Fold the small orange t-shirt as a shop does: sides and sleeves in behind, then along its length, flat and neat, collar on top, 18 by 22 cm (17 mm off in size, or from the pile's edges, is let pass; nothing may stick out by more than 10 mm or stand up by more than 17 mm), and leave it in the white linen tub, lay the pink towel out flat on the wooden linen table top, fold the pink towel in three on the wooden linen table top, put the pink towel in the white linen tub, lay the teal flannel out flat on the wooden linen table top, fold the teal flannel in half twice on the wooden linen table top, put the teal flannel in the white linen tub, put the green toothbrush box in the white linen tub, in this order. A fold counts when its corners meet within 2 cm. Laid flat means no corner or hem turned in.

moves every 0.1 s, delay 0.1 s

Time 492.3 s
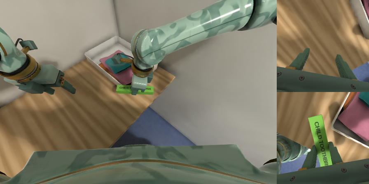C560 R496588308480598501505500600031e576510308 L430575297499599513600500504070e368529255

R503497528501507500500
R503497531500508500500
R503497534500509500500
R504497537501510500500
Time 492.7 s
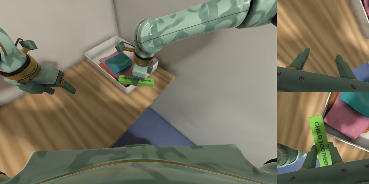C560 R498587320480598503515500599031e577511308 L430575297499599513600500504070e368529255

R504497539501511500500
R504498539501512500500
R504499539500512501500
R504499539501512501500
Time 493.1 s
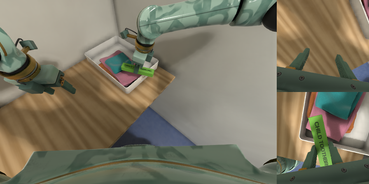C560 R499587336481598506531500595031e575513309 L430575297499599513600500504070e368529255

R504500538501511500500
R503501536501510500500
R503501534501510500500e484505503
R503502532501509500500
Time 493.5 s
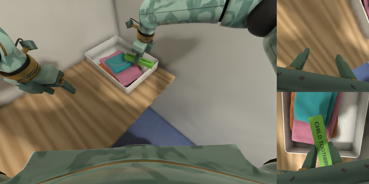C560 R500587353481598509546500589031e571517310 L430575297499599513600500504070e368529255

R503503529501509500500
R502504525501508500500
R502504521501507500500
R501503518501506500500
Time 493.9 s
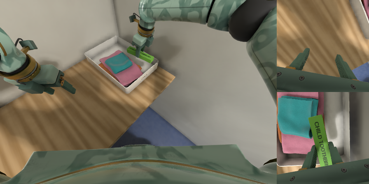C560 R502588366483598512557500582031e564520311 L430575297499599513600500504070e368529255

R501503516501506500500
R501503513500505500500
R501503511500505500500
R501503509501504500500
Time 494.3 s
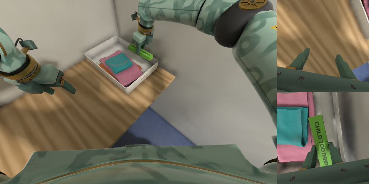C560 R502590373484598513564500577031e558524311 L430575297499599513600500504070e368529255

R501502507501503500500
R501501504
R500500501500501500500
hold
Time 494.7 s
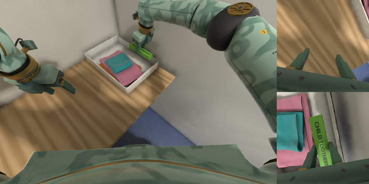C560 R502591376485598514567500574031e555526311 L430575297499599513600500504070e368529255

hold
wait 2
R501499500
hold
hold
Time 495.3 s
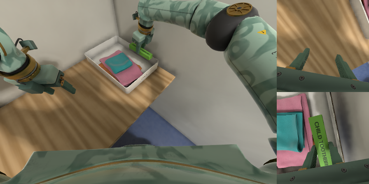C560 R502591376485598514568500574031e555526311 L430575297499599513600500504070e368529255

hold
R501503501
R501508501
R501514501
R502517502
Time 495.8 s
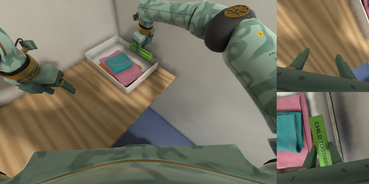C560 R503593377485598514568500574031e554528311 L430575297499599513600500504070e368529255

R502520502
R502521501
R501521500
R500520501
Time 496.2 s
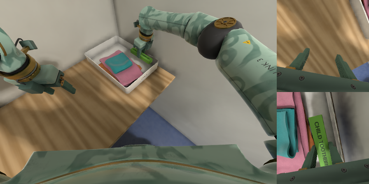C560 R503602377485598514568500574031e552533311 L430575297499599513600500504070e368529255

R500518500
R500515500
R500511500 L500499500
R500508499
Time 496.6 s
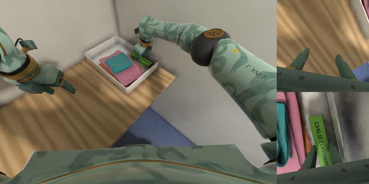C560 R503610378485598514568500573031e550539310 L430575297499599513600500504070e368529255

R501504500
R500503500
hold
R500500499
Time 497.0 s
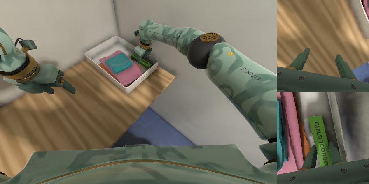C560 R503612378485598514568500574031e548541310 L430575297499599513600500504070e368529255

hold
hold
R500500500500500500510
R500500500500500500508
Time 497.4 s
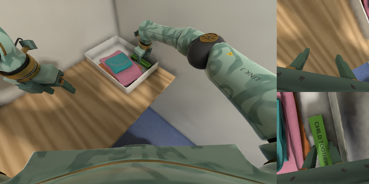C560 R503613378485598514568500574031e549541310 L430575297499599513600500504070e368529255

hold
hold
hold
hold
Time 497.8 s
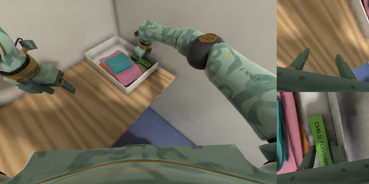C560 R503613378485598514568500573039e548541310 L430575297499599513600500504070e368529255

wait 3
R501497500
R501493500
R500488499e504488502
R500483499
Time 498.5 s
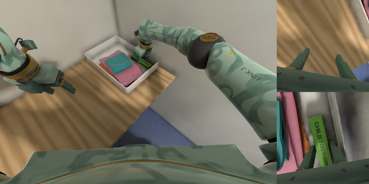C560 R503612378485598514568500574039e549540310 L430575297499599513600500504070e368529255

R500477499
R499472498500500500505
R498468497
R498467496500499500505
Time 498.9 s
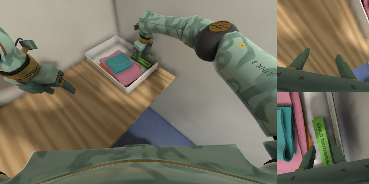C560 R503602377485598514568499573044e552533311 L430575297499599512600500504070e368529255

R498471492500498500500
R498476488499497500505
R498480485499497500500
R499482483500497500500e516481499
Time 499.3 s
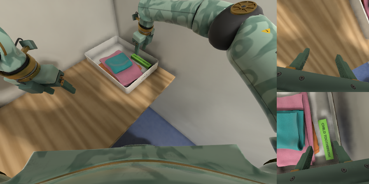C560 R502590374485598514566499575054e557525312 L430575298499599513600500504070e368529255

R498485480500495500500e515480498
R497487479499493500505
R498489478499492500500
R497489476499492499500
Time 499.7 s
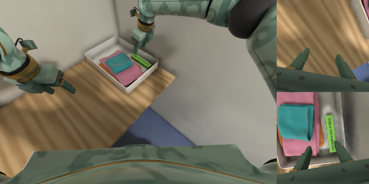C560 R501584367484598513560499580059e563517311 L430575298499599513600500504070e368529255

R497489475499493499500
R497489473499493499504
R496490472499493500500
R496491471499493500500
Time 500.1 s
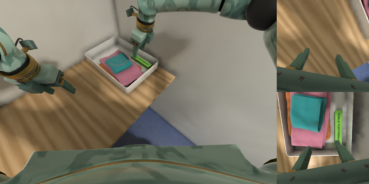C560 R500579356484598511551499586063e569512310 L430575298499599512600500504070e368529255

R496492469499492499500
R495493467499492499500
R495494465499493499500e505486495
R495495465499493500507
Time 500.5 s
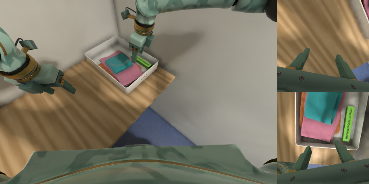C560 R499575343483598508541499591063e573508308 L430575298499599512600500504070e368529255

R495497468499493500500 L500500499
R496499473499493499500
R497499479
R498499484499498500500
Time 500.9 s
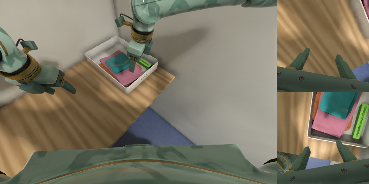C560 R497575330483598506532499595070e574504307 L430576298499599512600500504070e368529255

R499499491
R500500497
hold
hold
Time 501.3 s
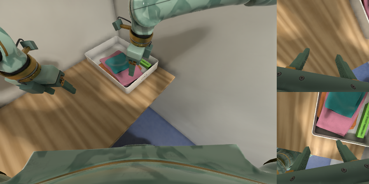C560 R496574325483598505530500595070e574503306 L430576298499599513600500504070e368529255

hold
hold
hold
hold
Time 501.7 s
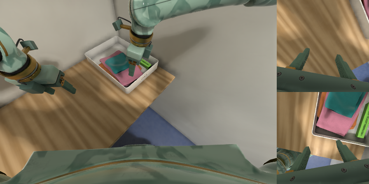C560 R496574325483598505530500595070e574503306 L430576298499599513600500504070e368529255

hold
hold
hold
hold
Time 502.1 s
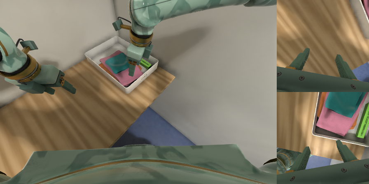C560 R496574325483598505530500595070e574503306 L430576298499599513600500504070e368529255

done
